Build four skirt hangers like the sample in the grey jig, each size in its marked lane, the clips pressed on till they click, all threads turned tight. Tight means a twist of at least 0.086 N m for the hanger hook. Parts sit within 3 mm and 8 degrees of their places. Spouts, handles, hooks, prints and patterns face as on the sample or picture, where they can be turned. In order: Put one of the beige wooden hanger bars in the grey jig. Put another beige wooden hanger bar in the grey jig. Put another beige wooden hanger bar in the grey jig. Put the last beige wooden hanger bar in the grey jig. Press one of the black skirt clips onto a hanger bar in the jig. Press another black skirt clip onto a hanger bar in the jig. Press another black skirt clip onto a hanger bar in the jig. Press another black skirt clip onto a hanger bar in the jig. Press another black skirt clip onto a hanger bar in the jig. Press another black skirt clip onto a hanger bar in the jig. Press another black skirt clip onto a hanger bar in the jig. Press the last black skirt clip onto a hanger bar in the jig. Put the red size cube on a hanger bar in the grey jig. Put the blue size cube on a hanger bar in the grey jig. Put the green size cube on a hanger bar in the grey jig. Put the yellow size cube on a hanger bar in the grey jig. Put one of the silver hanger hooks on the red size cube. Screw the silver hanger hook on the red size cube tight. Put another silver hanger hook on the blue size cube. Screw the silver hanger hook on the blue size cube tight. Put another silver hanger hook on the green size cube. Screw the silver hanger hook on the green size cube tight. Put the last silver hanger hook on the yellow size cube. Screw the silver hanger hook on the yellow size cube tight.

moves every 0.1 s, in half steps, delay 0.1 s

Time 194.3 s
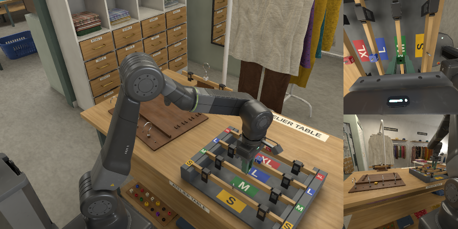C537 R557683410500600500431500428021e476581400

R498518500
R498516500
R496508500
hold
R498500500
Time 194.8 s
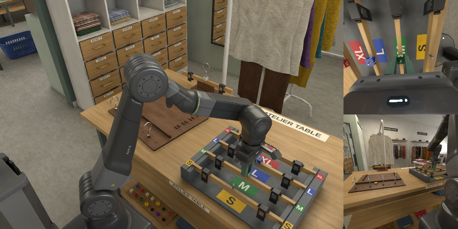C537 R557687410500600500431500428021e478582401

hold
R498500500500500500517
hold
hold
hold
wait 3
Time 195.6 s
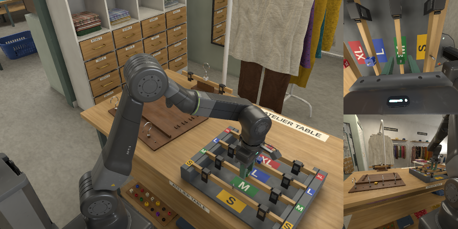C537 R557688410500600500431500428038e478582401

hold
R498480500
R494462502
R480456514500506498500
R464462532500512500500
R442472554500522500500
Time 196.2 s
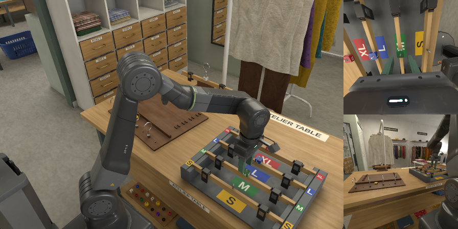C537 R555680412500600500428500430038e474580400

R428484568500532500500
R420490574500534500500
R418494576500534500500
R418496574500534500500
R420498574502534502500
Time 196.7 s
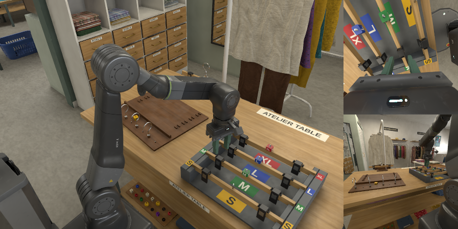C537 R534677432501600500411501454038e459575402

R420498574502536502500
R420496574500536500500
R420496576500534500500
R420498576502534502500
R420498574502534502500
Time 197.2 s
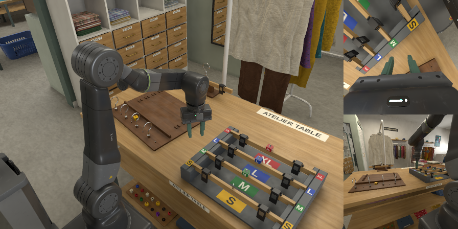C537 R512677453501600500401501486038e448573404

R420496574502534500500
R420496576500536500500
R420498576500536502500
R422498576502534502500
R422498574502534500500
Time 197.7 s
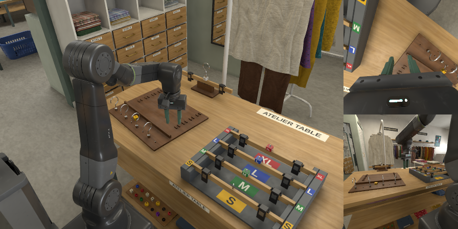C537 R490676474501600500402501520038e442573408

R420498574502536500500
R422496576502536502500
R422496576500534502500
R422498576500534502500
R422498576502534500500
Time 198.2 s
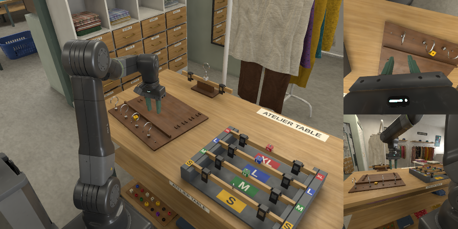C537 R468675495501600500414501551038e437575417

R422500574502534500500
R422512572502536502500
R428526568502534502500
R444544554500532500500
R458558538500528500500
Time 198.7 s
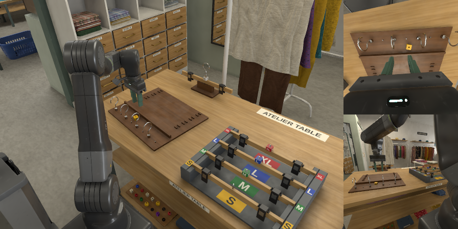C537 R447679515501600500435500576038e431580432

R476560522502522502500
R488552510502518502500
R496538502502514500500
R498526500502510500500
R500512498
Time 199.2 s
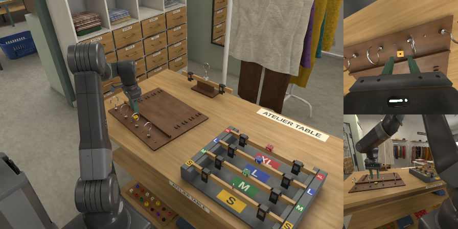C537 R442694520501600500450500587038e428586442

hold
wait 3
R502500496
R504498494
R504498496
hold
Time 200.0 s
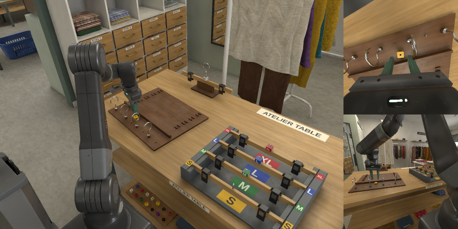C537 R442695520500600500451500587038e429587443

hold
hold
R500510496
R498524496500502500500
R498530498
R500528498500500500500
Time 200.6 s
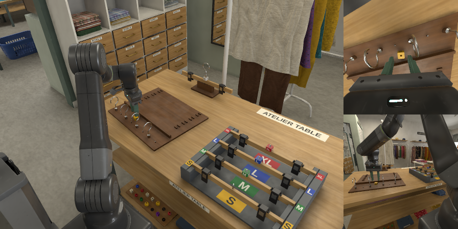C537 R442698520500600500452500588038e428587444

R502526498
R502520498
R500510496
hold
hold
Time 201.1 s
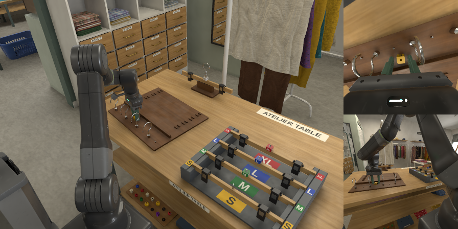C537 R442704520500600500452500588038e428590447

R500498500500500500462
hold
hold
hold
hold
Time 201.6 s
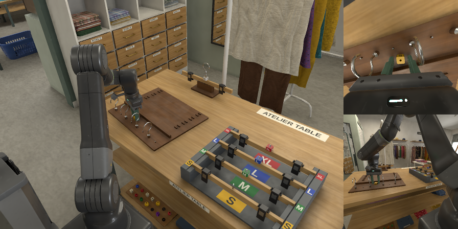C537 R442704520500600500452500588038e428590447

hold
hold
hold
R502478496
R502454496
R504428492500498500500
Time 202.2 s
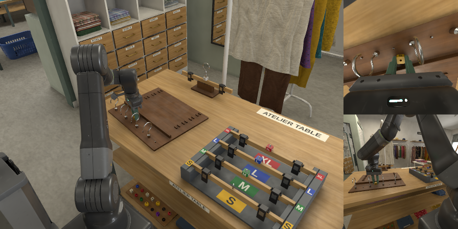C537 R442703520500600500452500588021e428589446

R508412486500496500500
R520406474500496500500
R532412458500494500500
R546432442500494500500
R556454428500496500500
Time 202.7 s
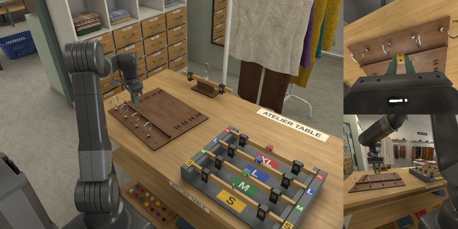C537 R447680514500600500449500586021e430581432

R562474422500496500500
R564488418500494500500
R564496418498494500500
R566496416498496500500
R566496416500496498500
